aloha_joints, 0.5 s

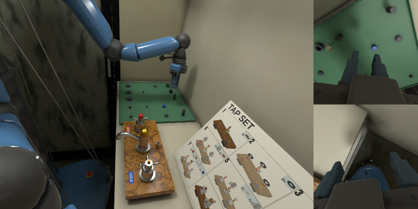R joints 43 -5 121 0 -102 0, 344 -463 132, 18 -16 -97, -68 -73 0, 94. L joints 4 27 82 1 -108 -31, 591 249 143, 1 -1 -100, -46 -89 0, 28. Torso joints 792. Base. Camera 433 -507 511, 8 83 -56, 99 -2 11
[0.070, 0.469, 1.430, 0.012, -1.889, -0.547, 0.30, 0.758, -0.087, 2.117, 0.008, -1.780, -0.008, 1.00, 0.792, 0.000, 0.000, 0.000]

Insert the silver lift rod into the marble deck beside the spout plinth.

[0.197, 0.594, 1.177, -0.005, -1.770, -0.452, 0.30, 0.760, -0.087, 2.117, 0.008, -1.780, -0.009, 1.00, 0.792, 0.000, 0.000, 0.000]
